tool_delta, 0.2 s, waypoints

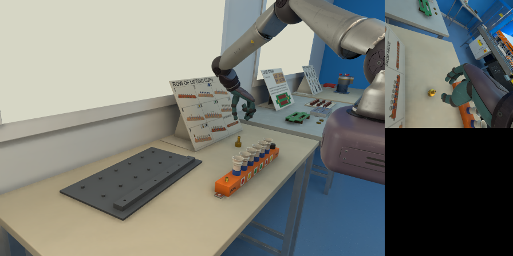R 223 286 1130, 0 100 0, 97 0 25, 33, tips 15 23 125, 23 71 126, 7 71 125, -10 40 66, -22 39 59. Base. Camera 418, 2 29 96, 100 -6 0

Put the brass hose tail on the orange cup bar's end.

R501500548500500500500t500500500i500500500m500500501r500500500l500500500 B500500500
